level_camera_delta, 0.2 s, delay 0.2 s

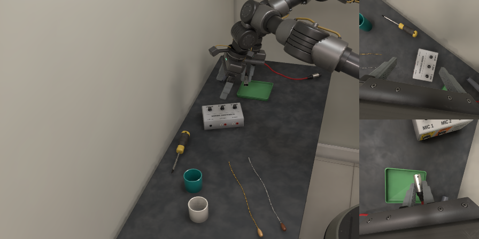R 189 1007 1542, -19 97 -13, -98 -18 2, 17. L 77 891 1324, -37 93 -2, -4 0 100, 110. Camera 1906, -5 61 79, 100 8 0

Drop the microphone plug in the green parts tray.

R510532506500488509483 L500500501500500500500
